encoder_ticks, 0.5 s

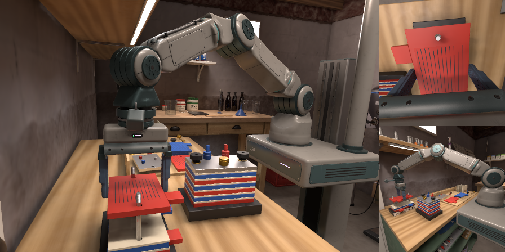R joints -19 58 20 59 -18 66 -54, 652 315 982, 0 0 -100, 100 2 0, 99. Torso joints 590. Base. Camera 680 756 1180, -28 -95 -17, -96 27 4
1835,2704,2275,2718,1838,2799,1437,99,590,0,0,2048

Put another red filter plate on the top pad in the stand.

1833,2743,2266,2732,1830,2746,1442,86,590,0,0,2048
